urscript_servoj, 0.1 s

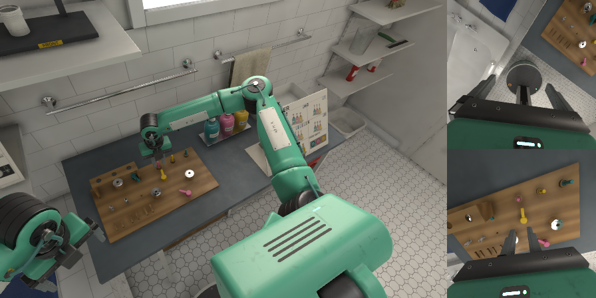R joints 103 45 -118 94 -81 72 -103, 625 -285 133, 0 0 -100, -52 -85 1, 25. L joints 111 38 -85 117 -67 99 -99, 454 122 371, 0 0 -100, 0 -100 0, 110. Torso joints 598. Base. Camera 149 98 957, 29 -56 -78, -84 -54 8
servoj([1.8063, 0.7815, -2.0526, 1.6373, -1.4202, 1.2543, -1.7999]) # right
rq_move(197) # right
servoj([1.9397, 0.6608, -1.4752, 2.0334, -1.1644, 1.7221, -1.7241]) # left
rq_move(0) # left
set_torso([0.598])
set_base([0.000, 0.000, 0.0000])

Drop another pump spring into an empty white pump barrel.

servoj([1.7771, 0.6644, -2.0402, 1.5941, -1.4077, 1.2297, -1.7713]) # right
servoj([1.9368, 0.6622, -1.4767, 2.0367, -1.1675, 1.7191, -1.7233]) # left
set_torso([0.600])
set_base([0.000, 0.000, 0.0003])
